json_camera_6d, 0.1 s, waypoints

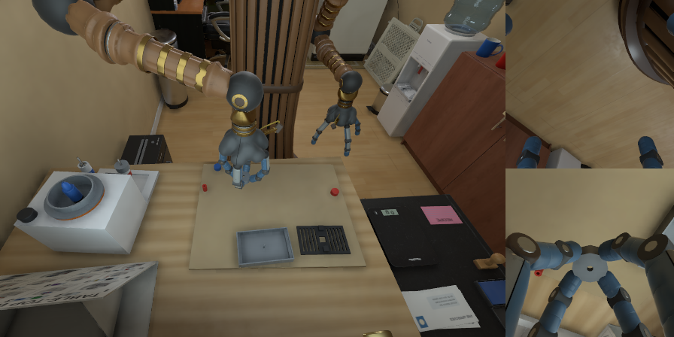R -27 21 716, -3 65 76, -25 73 -64, 33, tips 0 -26 178, 26 0 178, 0 26 179, -26 -1 179. L 395 -150 1121, 7 64 76, -97 21 -9, 195, tips 0 110 179, 110 0 179, 0 -110 179, -110 0 179. Base. Camera 1492, 4 -65 -76
{"right": {"position": [-0.027, 0.021, 0.716], "rotation": [0.967, 0.211, -0.140, -0.251, 0.726, -0.640], "gripper": 0.033, "thumb": [0.000, -0.026, 0.178], "index": [0.026, 0.000, 0.178], "middle": [0.000, 0.026, 0.179], "ring": [-0.026, -0.001, 0.179]}, "left": {"position": [0.395, -0.150, 1.121], "rotation": [0.217, 0.736, -0.641, -0.974, 0.209, -0.090], "gripper": 0.195, "thumb": [0.000, 0.110, 0.179], "index": [0.110, 0.000, 0.179], "middle": [0.000, -0.110, 0.179], "ring": [-0.110, 0.000, 0.179]}, "base": [0.000, 0.000, 0.000]}

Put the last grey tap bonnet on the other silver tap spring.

{"right": {"position": [-0.058, 0.009, 0.711], "rotation": [0.981, 0.171, -0.093, -0.191, 0.742, -0.642], "gripper": 0.018, "thumb": [0.000, -0.013, 0.172], "index": [0.009, 0.000, 0.169], "middle": [0.000, 0.008, 0.170], "ring": [-0.007, -0.001, 0.169]}, "left": {"position": [0.396, -0.150, 1.121], "rotation": [0.217, 0.736, -0.642, -0.974, 0.210, -0.089], "gripper": 0.195, "thumb": [0.000, 0.110, 0.179], "index": [0.110, 0.000, 0.179], "middle": [0.000, -0.110, 0.179], "ring": [-0.110, 0.000, 0.179]}, "base": [0.000, 0.000, 0.000]}
